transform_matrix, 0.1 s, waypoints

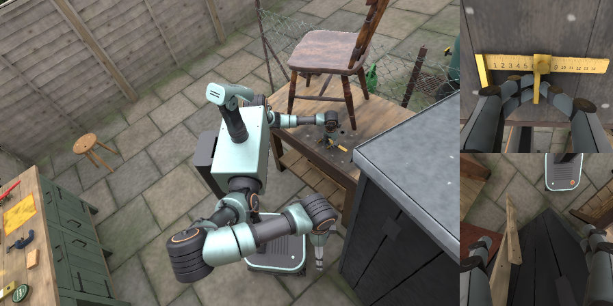R 314 -327 484, 0 0 -100, 0 100 0, 126, tips 0 -75 146, 12 74 147, -12 74 147. L 408 400 16, 0 0 -100, 70 -71 0, 5, tips 0 12 145, 12 -10 146, -12 -10 146. Camera 310 -586 1334, -31 56 -77, 95 15 -28
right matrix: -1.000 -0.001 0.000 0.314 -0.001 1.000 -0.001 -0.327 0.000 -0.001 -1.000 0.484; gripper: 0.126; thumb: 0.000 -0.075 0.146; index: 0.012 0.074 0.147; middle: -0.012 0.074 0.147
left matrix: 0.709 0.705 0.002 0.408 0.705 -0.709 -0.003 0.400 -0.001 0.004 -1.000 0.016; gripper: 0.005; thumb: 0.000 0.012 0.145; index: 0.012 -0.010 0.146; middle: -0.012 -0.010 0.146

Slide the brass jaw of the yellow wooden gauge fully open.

right matrix: -1.000 -0.001 0.000 0.319 -0.001 1.000 -0.002 -0.326 0.000 -0.002 -1.000 0.473; gripper: 0.109; thumb: 0.000 -0.063 0.146; index: 0.012 0.062 0.147; middle: -0.012 0.062 0.147
left matrix: 0.709 0.705 -0.001 0.405 0.705 -0.709 -0.003 0.396 -0.003 0.001 -1.000 0.033; gripper: 0.000; thumb: 0.000 -0.014 0.130; index: 0.012 0.010 0.136; middle: -0.012 0.010 0.136
